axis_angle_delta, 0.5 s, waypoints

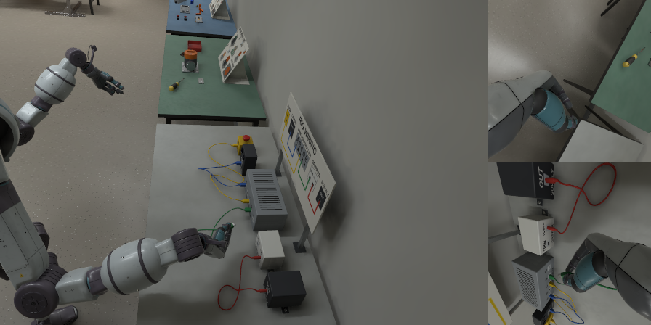R 663 -592 922, 86 50 -13, 2 -28 -96, 0, tips 23 45 153, 25 70 154, 8 56 79. L 668 432 967, 67 -64 -37, 0 -50 86, 10, tips 22 -36 153, 23 -80 155, 9 -54 93. Base. Camera 168 -1133 1885, 52 55 -65, 79 -60 14

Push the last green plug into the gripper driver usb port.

right position: 3.8 -4.3 -5.1; rotation: 0.73 0.32 -0.61 22.2; thumb: 0.2 1.6 -0.5; index: 0.2 -1.5 -0.5; middle: 0.0 -0.1 0.0
left position: 0.0 0.0 0.0; gripper: 1.1; thumb: 0.0 0.0 0.0; index: 0.0 0.0 0.0; middle: 0.0 0.0 0.0
base: 0.0 0.0 0.0
